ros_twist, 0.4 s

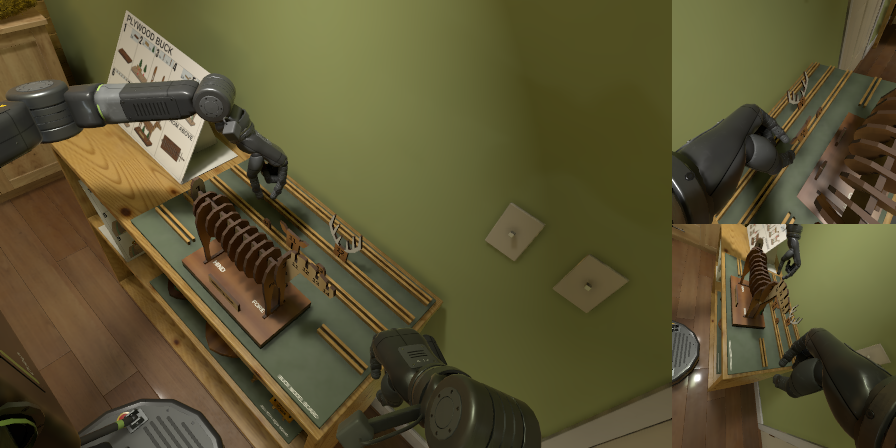R 375 -352 1155, 0 0 -100, 58 82 0, 5, tips 15 32 125, 16 61 125, 6 44 74, -10 41 66, -21 39 60. L 550 82 1050, -24 -22 -95, -85 51 10, 5, tips 15 -32 124, 16 -61 126, 6 -44 74, -10 -40 66, -21 -39 59. Base. Camera 145 -382 1703, 54 36 -76, 68 -72 14

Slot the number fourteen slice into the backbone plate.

right_twist: {linear: {x: 0.000, y: 0.000, z: 0.000}, angular: {x: 0.00, y: 0.00, z: 0.00}}
right_gripper: {position: 0.006}
right_thumb: {thumb_x: 0.000, thumb_y: 0.000, thumb_z: 0.000}
right_index: {index_x: 0.000, index_y: 0.000, index_z: 0.000}
right_middle: {middle_x: 0.000, middle_y: 0.000, middle_z: 0.000}
right_ring: {ring_x: 0.000, ring_y: 0.000, ring_z: 0.000}
right_little: {little_x: 0.000, little_y: 0.000, little_z: 0.000}
left_twist: {linear: {x: 0.052, y: 0.099, z: -0.133}, angular: {x: 0.08, y: 0.06, z: 0.69}}
left_gripper: {position: 0.005}
left_thumb: {thumb_x: 0.000, thumb_y: 0.000, thumb_z: 0.000}
left_index: {index_x: 0.000, index_y: 0.000, index_z: 0.000}
left_middle: {middle_x: 0.000, middle_y: 0.000, middle_z: 0.000}
left_ring: {ring_x: 0.000, ring_y: 0.000, ring_z: 0.000}
left_little: {little_x: 0.000, little_y: 0.000, little_z: 0.000}
cmd_vel: {linear: {x: 0.000, y: 0.000}, angular: {z: 0.000}}
